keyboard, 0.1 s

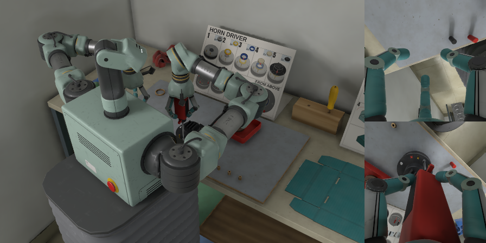R -51 990 1225, -3 100 1, -88 -3 47, 40, tips 0 -26 144, 27 13 145, -25 12 145. L -241 1040 1363, 0 100 0, 88 0 -48, 60, tips 0 38 146, 33 -19 146, -33 -19 146. Base. Camera 1986, -3 64 76, 100 5 0

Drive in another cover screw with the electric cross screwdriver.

R> x15 middle 0 1 0
